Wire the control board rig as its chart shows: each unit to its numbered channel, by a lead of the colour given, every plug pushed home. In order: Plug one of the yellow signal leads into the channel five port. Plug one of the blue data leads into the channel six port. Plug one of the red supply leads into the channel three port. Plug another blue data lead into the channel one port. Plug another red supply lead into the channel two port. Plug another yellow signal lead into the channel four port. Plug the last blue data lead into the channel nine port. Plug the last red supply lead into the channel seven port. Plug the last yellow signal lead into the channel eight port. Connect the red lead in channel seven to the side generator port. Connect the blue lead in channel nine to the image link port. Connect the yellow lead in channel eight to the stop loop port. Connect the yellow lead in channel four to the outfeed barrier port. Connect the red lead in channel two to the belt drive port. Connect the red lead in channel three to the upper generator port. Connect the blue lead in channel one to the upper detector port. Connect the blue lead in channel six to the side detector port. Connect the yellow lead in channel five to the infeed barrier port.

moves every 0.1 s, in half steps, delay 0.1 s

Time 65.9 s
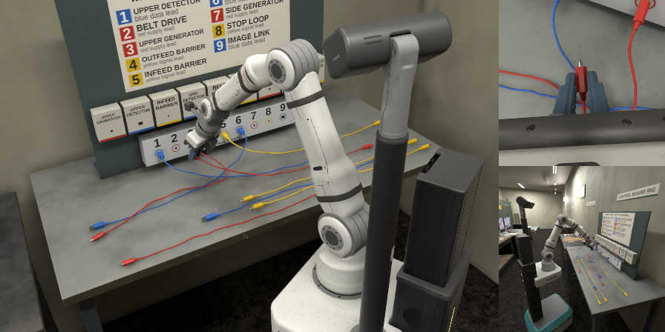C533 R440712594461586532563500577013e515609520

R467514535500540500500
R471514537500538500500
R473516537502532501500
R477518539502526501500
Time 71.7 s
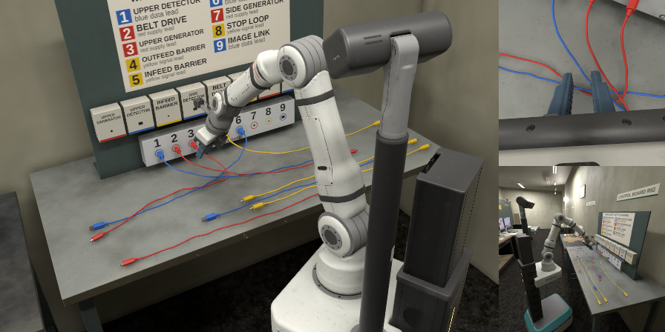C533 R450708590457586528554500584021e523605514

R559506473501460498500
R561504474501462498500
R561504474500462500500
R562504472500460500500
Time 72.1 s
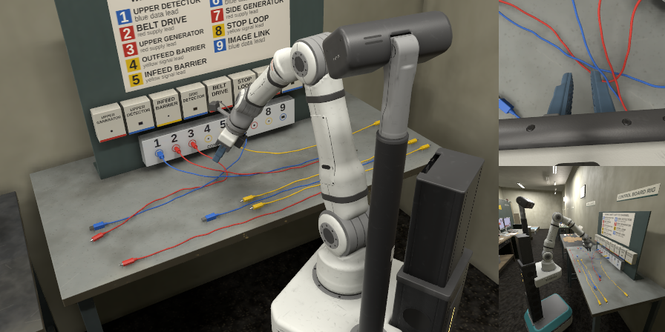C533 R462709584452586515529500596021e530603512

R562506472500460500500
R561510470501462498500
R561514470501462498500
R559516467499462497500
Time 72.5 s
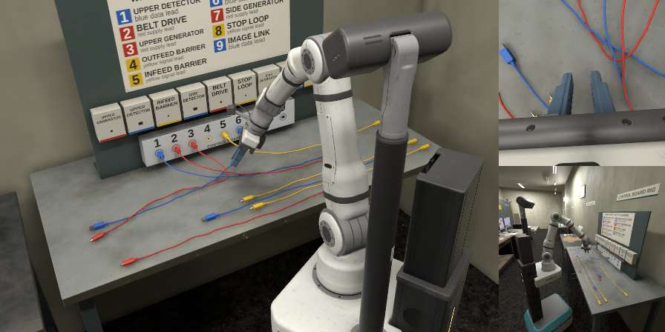C533 R475710579449586501502500600021e535602511

R555522468498462499500
R547526467500464500500
R537528470500468500500
R528528473501476498500
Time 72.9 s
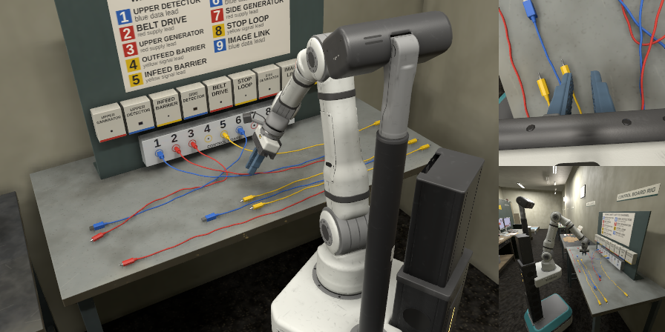C533 R487714572451586488475500597021e537602513

R520530479499484497500
R511522485500492500500
R504512493500496500500
hold
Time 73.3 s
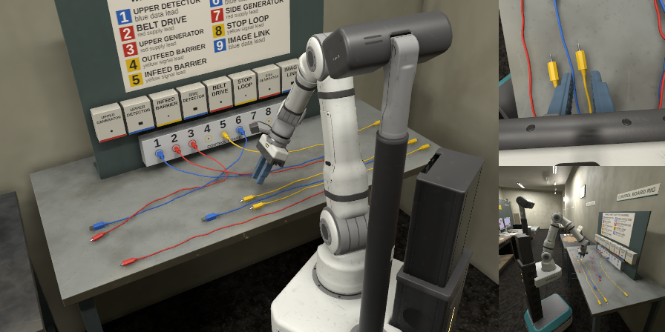C533 R491720568453586481463500593021e537603516

hold
R492512497500496500500
R483524494500492500500
R475536494500490500500
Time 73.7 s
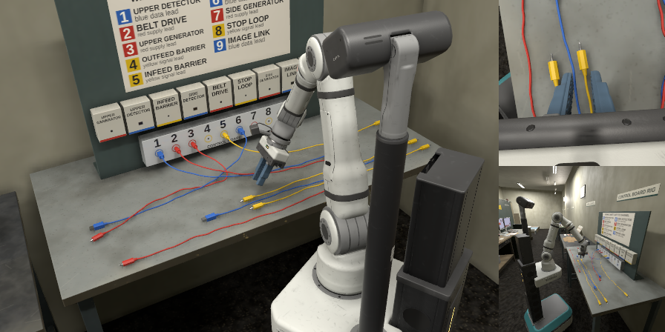C533 R491721567454587481461500592021e537604517

R475538494500488500500
R478538490500490500500
R482534492500494500500
R485526493
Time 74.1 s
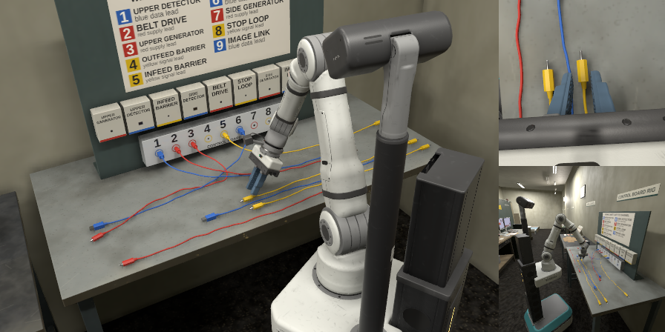C533 R486729566456587477454500589021e533607523

R491518495
R495510496
hold
hold
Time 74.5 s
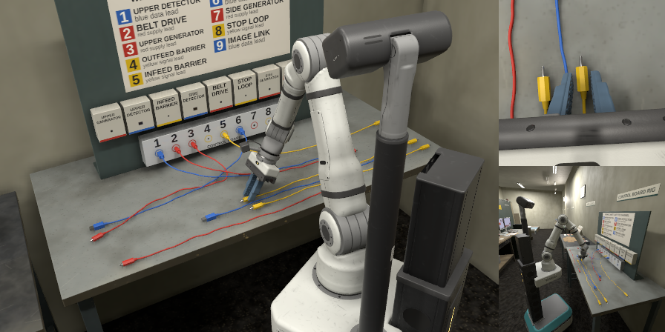C533 R484733564456587477453500589021e531608526

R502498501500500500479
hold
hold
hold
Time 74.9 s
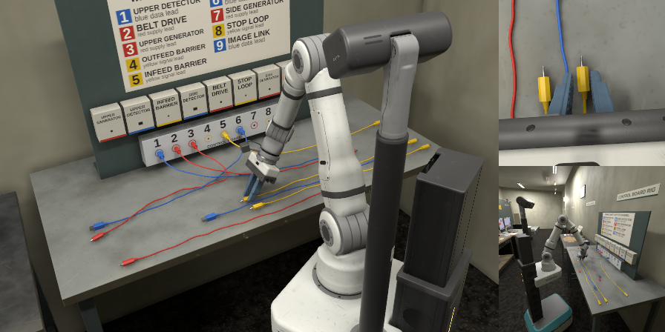C533 R484733564456587477453500589016e531608526

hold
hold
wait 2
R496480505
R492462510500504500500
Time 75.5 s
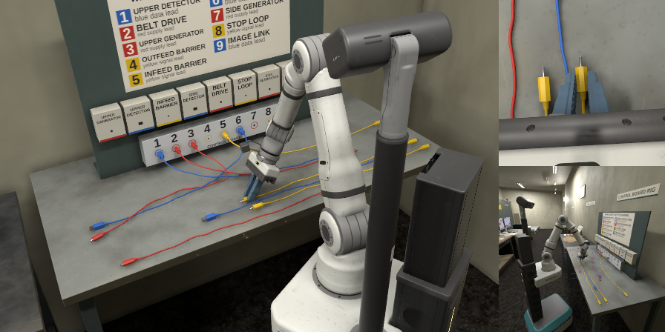C533 R484733564456587477454500589013e531608526

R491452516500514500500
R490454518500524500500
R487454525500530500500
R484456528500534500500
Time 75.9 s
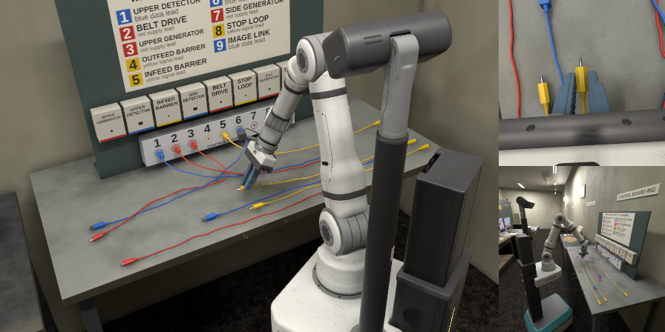C533 R482724568453587482464500593014e533605520

R482460534500538500500
R481464538499540502500
R480468542499538502500
R476472547500538500500
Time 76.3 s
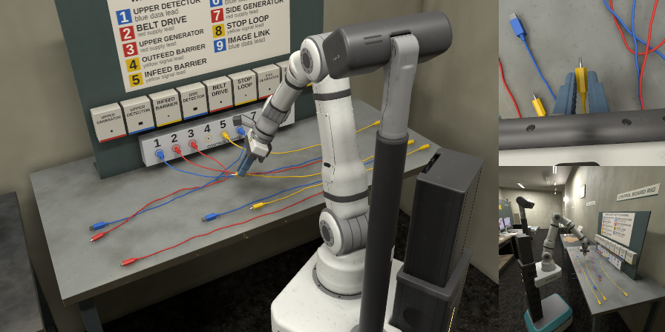C533 R478715575450586495491500600013e534603514

R475478549500538500500
R475482549502538501500
R475488551502538501500
R475492551500538500500
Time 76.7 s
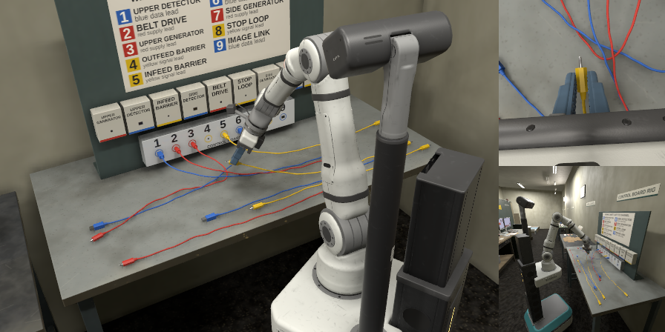C533 R473711585450586509518500598013e533603514

R475496551500538500500
R474498552500538500500
R477500551500538500500
R477502551500540500500
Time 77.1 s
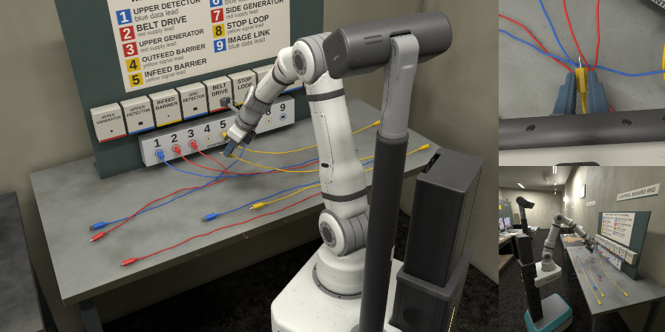C533 R467710596455586522544500590013e530605517

R478502552502540501500
R477504551502538501500
R477508549500538500500
R477510549500538500500
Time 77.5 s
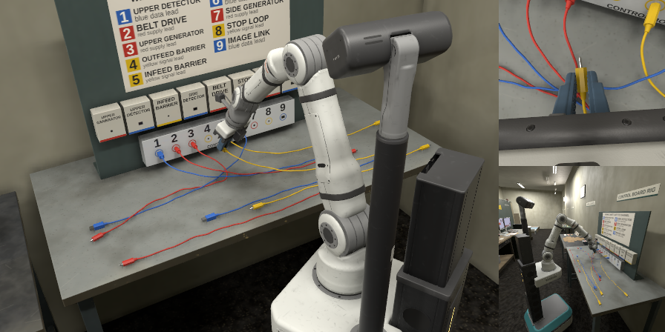C533 R462711606462586534567500575013e525607521

R480512548500538500500
R480514548502538501500
R480518546502534501500
R482518542500526500500
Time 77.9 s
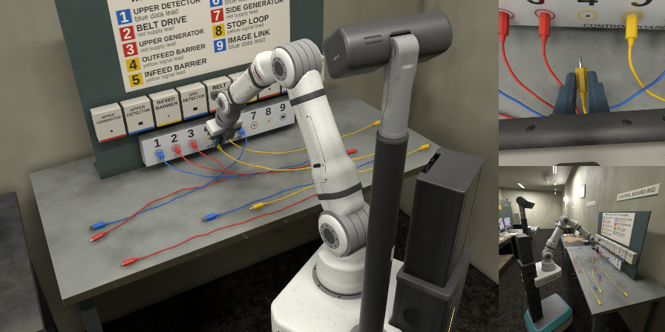C533 R458714616472586543584500555013e519611527

R483520539500514500500
R485518533500506500500
R492512518
R498504506
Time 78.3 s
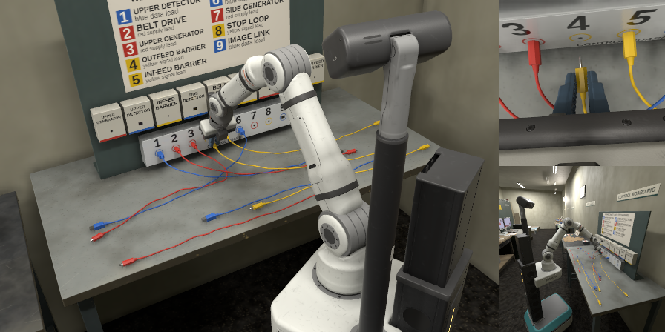C533 R454718624477586545589500547013e514617533

hold
hold
hold
R499498504498500499500
R497498508496500499500
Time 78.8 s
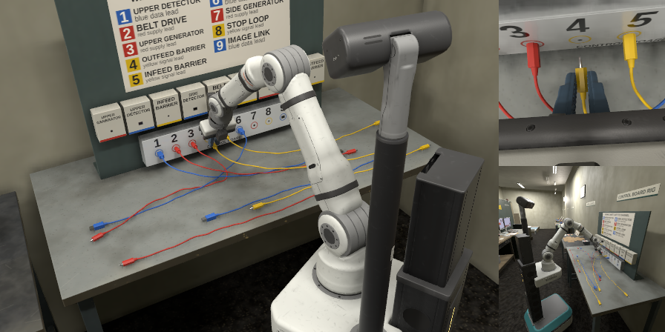C533 R454718624477586545589500547013e513617534

R494500511494500498500
R495502509493500496500
R497500509495500496500
R497500509494500498500
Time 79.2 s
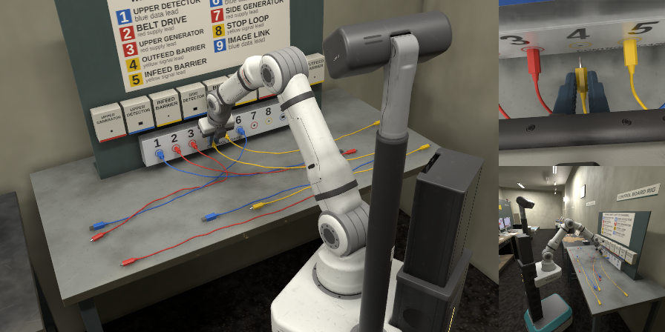C533 R453718626478588542589500546013e512619536

R497498509494500498500
R497500509494500498500
R495502509
R494500511498500499500
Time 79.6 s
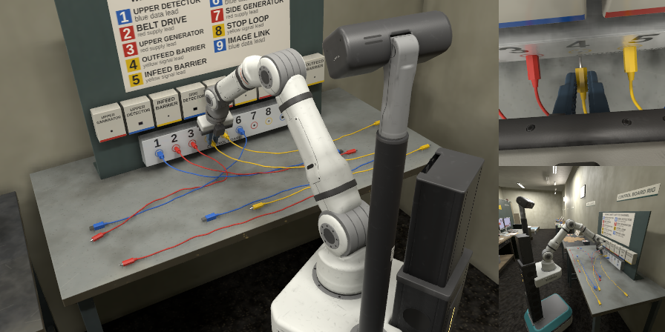C533 R453718628480590538589500547013e511621538

R494498511
R496498511
R494500511
R494500513
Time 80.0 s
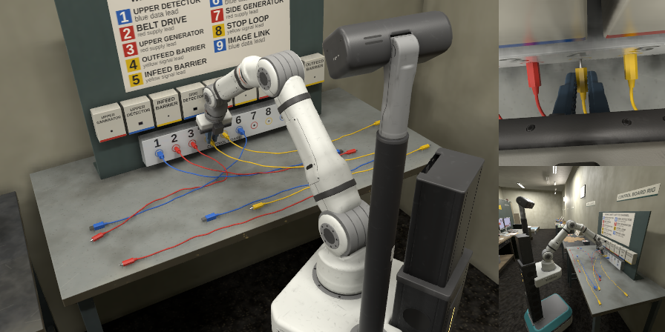C533 R452718630480591537589500546013e510622540

R493500515
R493500515
R492500516
R490500518
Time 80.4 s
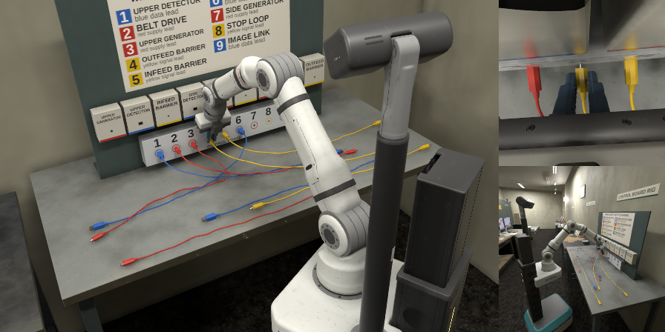C533 R451718631481591536589500546013e509624541

R489500520
R492500518504500501500
R493500515
hold
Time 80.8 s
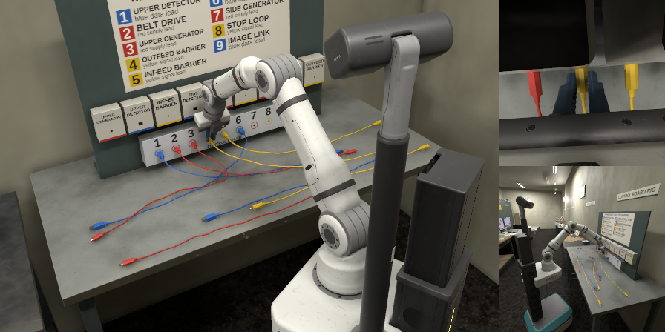C533 R450718632481592536589500546013e509625542

hold
hold
R498502506
R501502498
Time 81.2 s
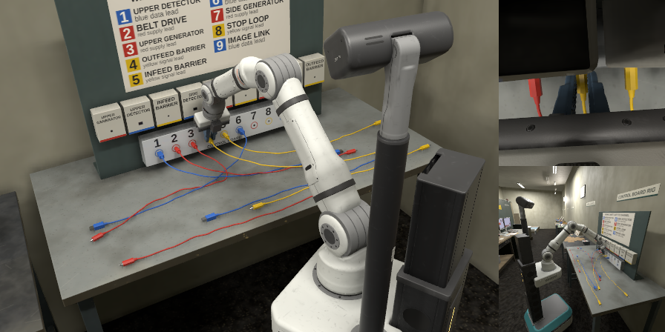C533 R450718632481592536589500546013e509625543

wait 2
R501500498
hold
R501500498500500500511
hold
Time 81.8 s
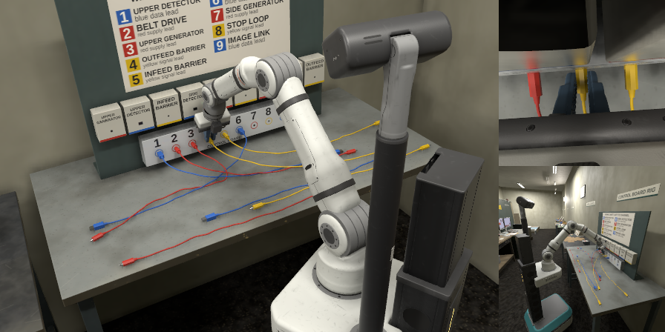C533 R450718632480591538589500546013e509624542

hold
hold
R501496498
R506482489
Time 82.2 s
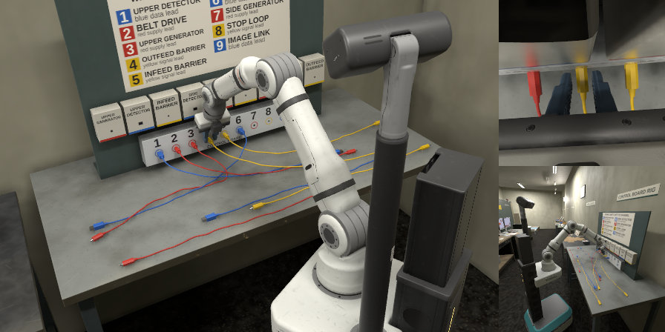C533 R450718632480591537589500546024e509624541

R512466477
R523456457
R532456441
R551462430500510500500
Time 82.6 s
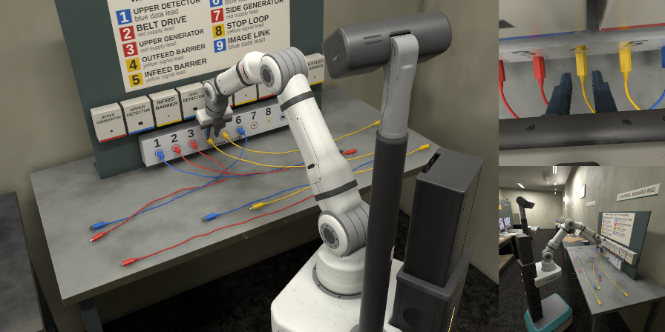C533 R454712626480591538589500546024e512619537

R568472428500522500500
R589484443500530500500
R605492463500534500500
R615500484500538500500
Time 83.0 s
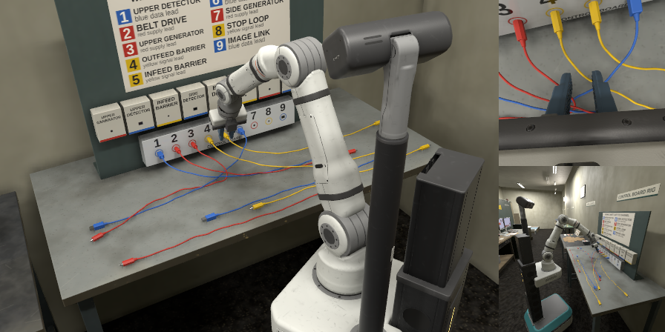C533 R469706613486590541595500532024e521609523

R618504495503538499500
R618506501503538499500
R619506504503538499500
R620506502501538498500
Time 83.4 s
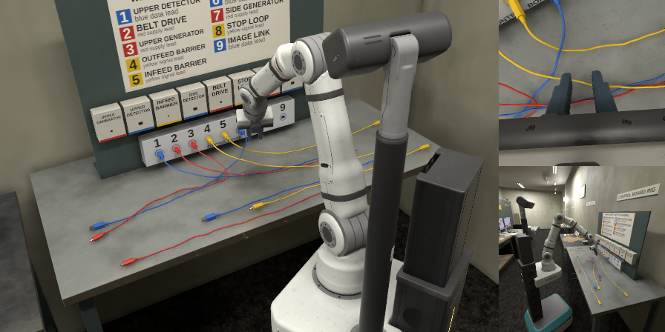C533 R493707612497589545600501506024e530605517

R618506501501538498500
R618506501501538498500
R620504502503538499500
R620504502503538499500
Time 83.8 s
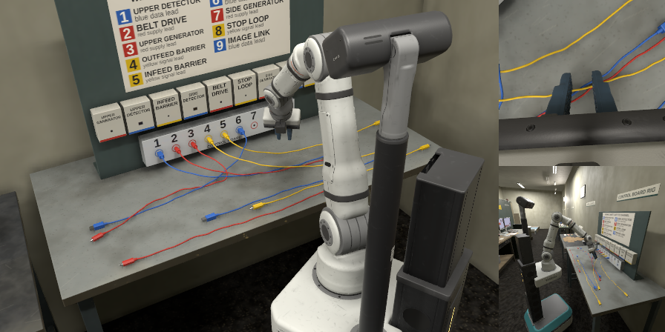C533 R517709612509589544598500479024e536603515

R618504501503538499500
R618506501501538498500
R618506501501538496500
R620508502501538496500
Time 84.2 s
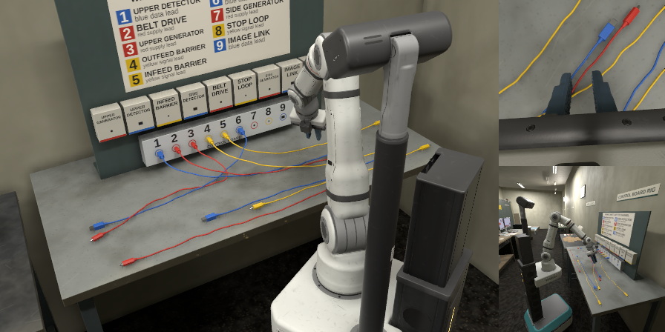C533 R542709613521589542589501454024e541603514

R617510503503538499500
R617514503503538499500
R616518505501536496500
R614524506501536496500
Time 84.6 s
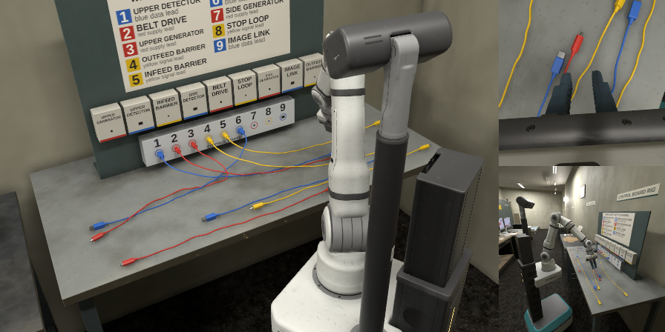C533 R566712613532588536574501432024e546604518

R609528509501536496500
R596528509501534498500
R582528508501528498500
R563522508501518498500
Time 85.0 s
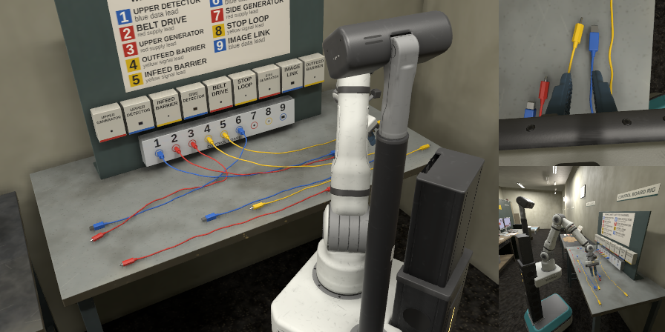C533 R587717615541587527555500417024e552607526

R547516505501510498500
R526508504501506498500
hold
hold
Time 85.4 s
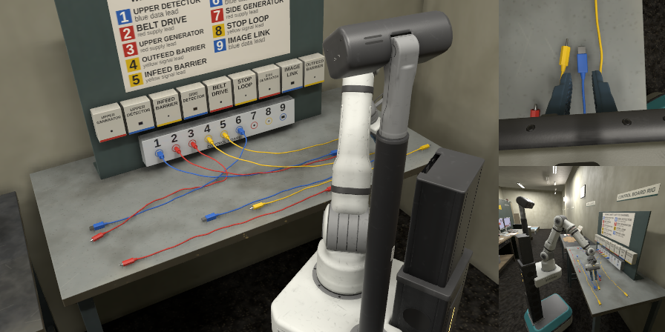C533 R595721616543587525549500413024e556610532

hold
R506514502
R513528506500502500500
R518540510500504500500
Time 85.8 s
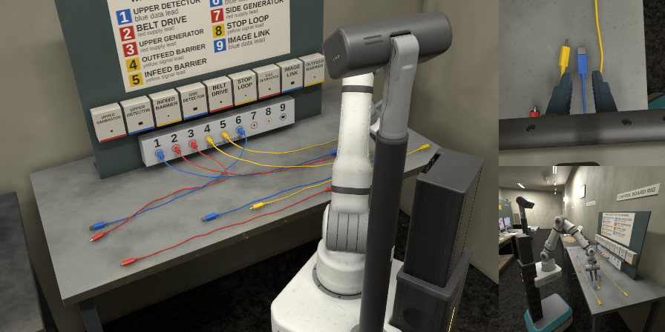C533 R595722616544587524549500413024e556610532

R518542510500504500500
R518540510
R516534508500502500500
R513526506
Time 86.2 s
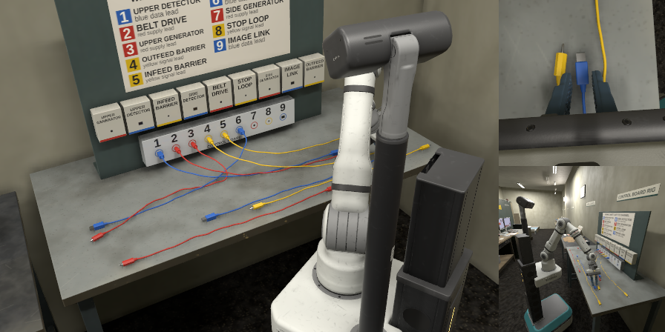C533 R599731618544587523547500412024e559615539

R509518505
R506510502
hold
hold
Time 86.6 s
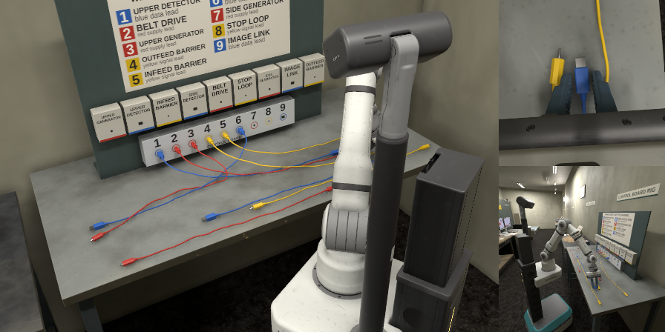C533 R601734619544587523546500411024e560617542

R500500500500500500476
hold
hold
hold
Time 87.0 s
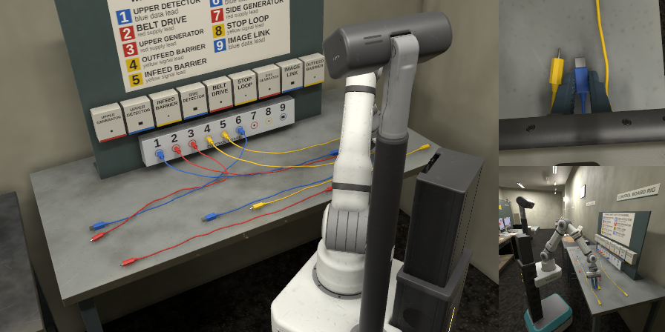C533 R601734619544587523546500411016e560617542

hold
hold
R495480503
R490460505500496500500
R480446508500486500500
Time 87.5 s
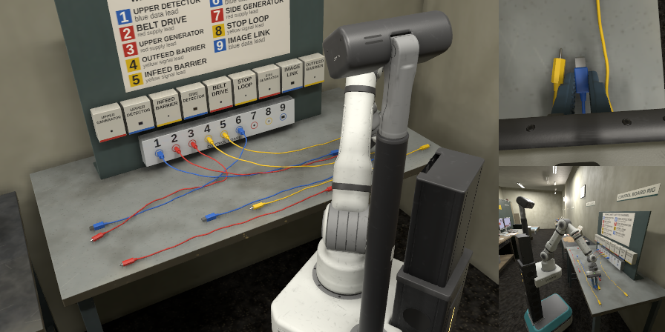C533 R600732620544587523547500411015e560616542

R475444513500476500500
R465444516500468500500
R456444519500464500500
R444452521500462500500
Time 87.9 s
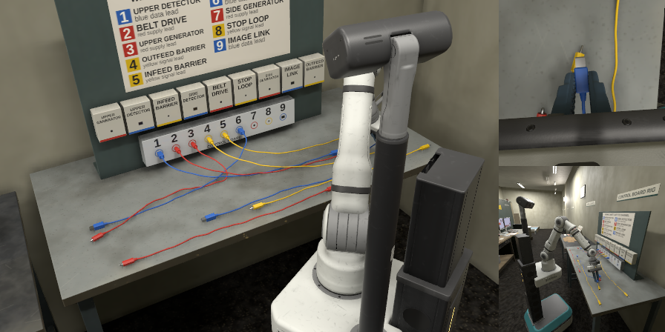C533 R594720622539587531562500421015e557612534

R437462525500462500500
R432474528500462500500
R429480529500462500500
R427490528501460503500
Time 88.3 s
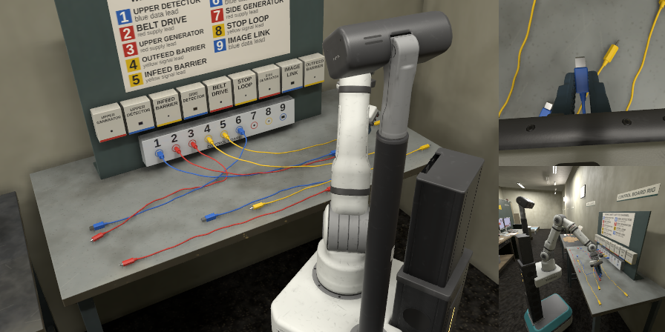C533 R581713627530586540581499441015e553608529

R427494530501460503500
R425496528500462500500
R425498528500462500500
R425498528499460502500
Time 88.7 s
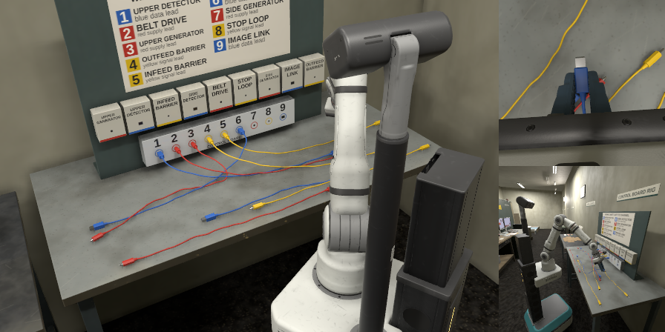C533 R565712633518587547594499465015e550608529

R425498528499460502500
R423498527500462500500
R424498525500462500500
R427498528502460501500
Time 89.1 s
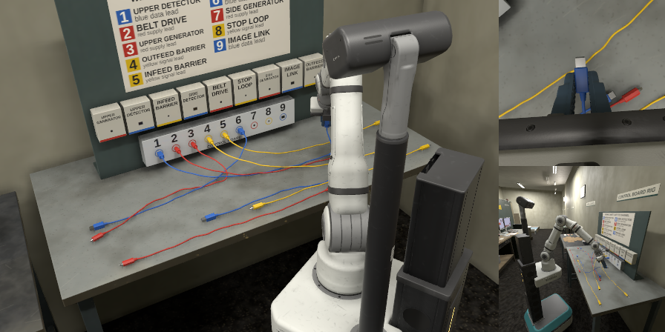C533 R550711638504587550600499492015e547609531

R429502531501460503500
R429506535500460500500
R432510539500462500500
R438516540500462500500
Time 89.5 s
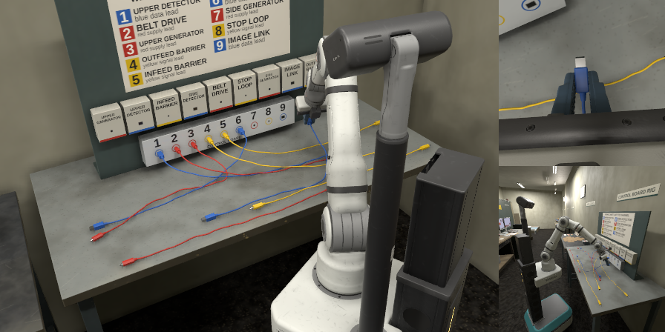C533 R535712645490587549598499521015e545612536

R444518542501462503500
R454522544501468503500
R463522542500476500500
R473522537
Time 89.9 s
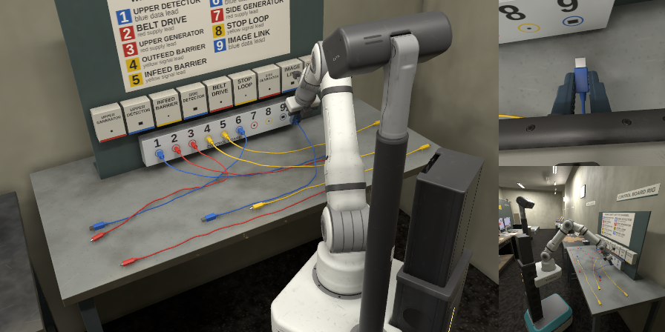C533 R524716654478587545590500543015e543618546

R479518531500496500500
R490512518
hold
R500498500502500501500
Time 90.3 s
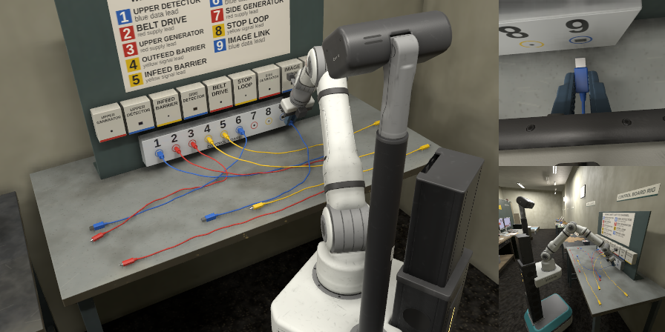C533 R520720659477587544588500547015e541624552

hold
R500500500
hold
R499500504
R497500508
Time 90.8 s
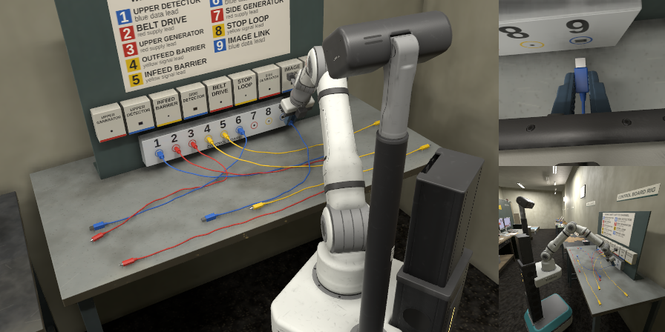C533 R520719659477586544588500547015e541624552

R496500511
R496500511
R496498511
R497500509
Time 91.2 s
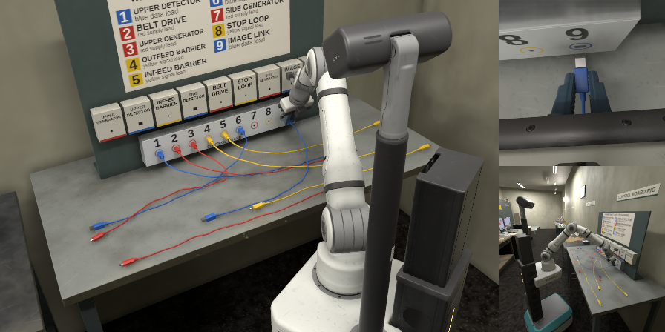C533 R520719661477586544588500547015e541625554

R496500511
R494500511
R494498511
R495500509
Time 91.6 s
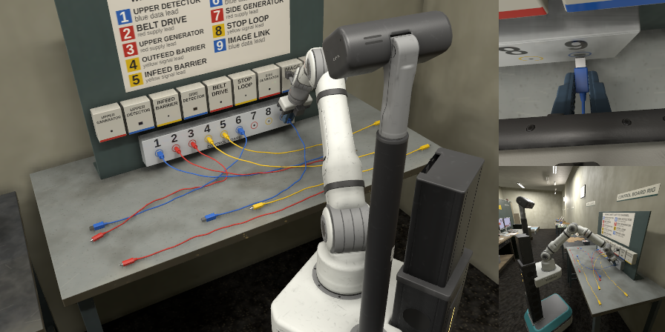C533 R519719663477587544588500547015e541626555

R496500511
R494498511
R494498513
R493500515
